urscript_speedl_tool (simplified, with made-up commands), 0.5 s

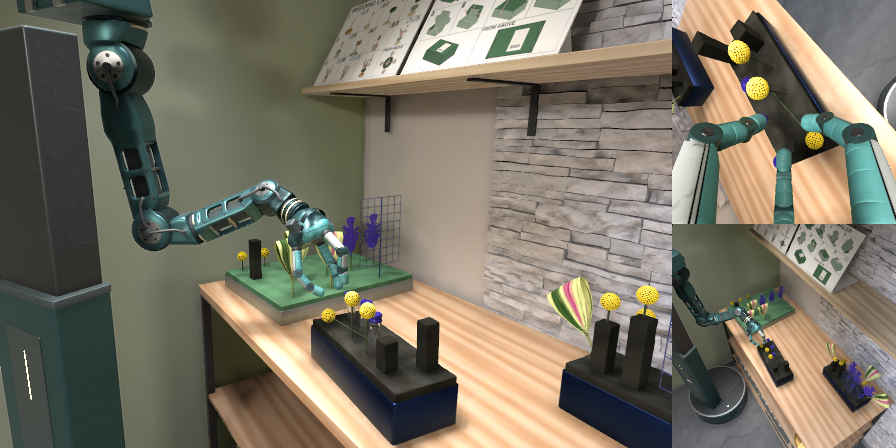R -3 308 874, 42 83 -37, -62 56 56, 44, tips 0 -30 152, 26 15 152, -26 15 153. Base. Camera 489, 0 21 98, 100 -1 0

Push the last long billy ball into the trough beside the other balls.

speedl(in_tool([-0.015, 0.018, -0.011, 0.68, -0.05, -0.05]), a=5)
rq_move(179)
set_thumb([0.000, 0.000, 0.000])
set_index([0.000, 0.000, 0.000])
set_middle([0.000, 0.000, 0.000])
set_base([0.000, 0.000, 0.000])
